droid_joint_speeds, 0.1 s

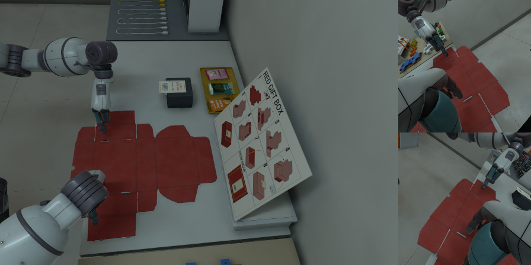R joints 57 45 -42 104 80 -81 -50, 616 -180 66, -1 -10 -99, -1 99 -10, 65, tips 22 -2 155, 22 112 155, 8 54 93. L joints 46 30 -20 104 67 -98 -54, 615 181 66, -1 10 -100, 0 100 10, 64, tips 22 -2 154, 22 -118 155, 8 -54 93. Torso joints 491. Base. Camera 816 -627 953, 14 62 -77, 99 -13 8

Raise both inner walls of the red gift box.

[-0.06, 0.05, 0.10, -0.12, 0.17, 0.08, -0.23, 0.51, 0.001, 0.010, -0.004, 0.001, -0.036, 0.000, 0.000, 0.000, 0.000, -0.01, 0.02, 0.11, -0.15, 0.18, 0.03, -0.15, 0.56, 0.000, -0.032, 0.003, 0.000, 0.036, 0.001, 0.000, 0.000, 0.000, 0.000, 0.000, 0.000, 0.00]
